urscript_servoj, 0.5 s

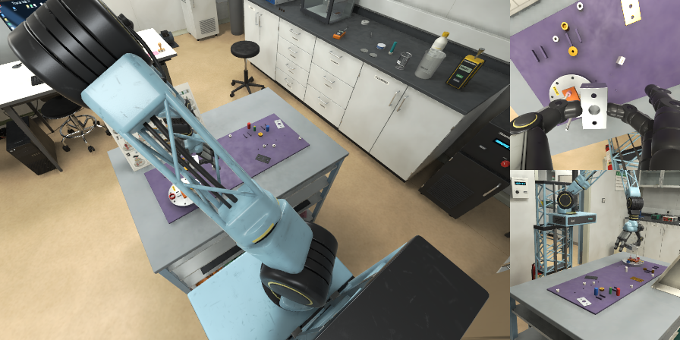R joints -30 41 -38 115 40 38 83, 649 5 147, 0 0 -100, -45 -90 0, 33, tips 0 -31 158, 30 94 176, 0 26 160, -30 95 176. Torso joints 630. Base. Camera 1 160 914, 49 -36 -80, -59 -81 0
servoj([-0.5299, 0.7082, -0.6570, 2.0100, 0.7004, 0.6571, 1.4446])
rq_move(199)
set_thumb([0.000, -0.031, 0.158])
set_index([0.030, 0.094, 0.176])
set_middle([0.000, 0.026, 0.160])
set_ring([-0.030, 0.095, 0.176])
set_torso([0.630])
set_base([0.000, 0.000, 0.0000])

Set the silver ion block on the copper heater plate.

servoj([-0.6171, 0.6500, -0.6110, 2.0295, 0.6066, 0.6510, 1.3433])
rq_move(223)
set_thumb([0.000, -0.015, 0.151])
set_middle([0.000, 0.002, 0.147])
set_base([0.000, 0.000, -0.0001])
